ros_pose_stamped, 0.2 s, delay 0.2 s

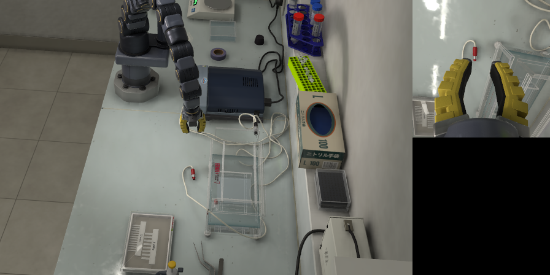R 369 226 975, -21 5 -98, -12 99 8, 25. Camera 1556 280 2105, -71 -1 -70, -5 100 4
pose: {position: {x: 0.3691, y: 0.2264, z: 0.9752}, orientation: {x: 0.064, y: -0.992, z: -0.032, w: 0.106}}
gripper: {position: 0.0247}

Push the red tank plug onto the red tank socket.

pose: {position: {x: 0.4041, y: 0.2257, z: 0.8875}, orientation: {x: 0.094, y: -0.984, z: -0.046, w: 0.144}}
gripper: {position: 0.0230}
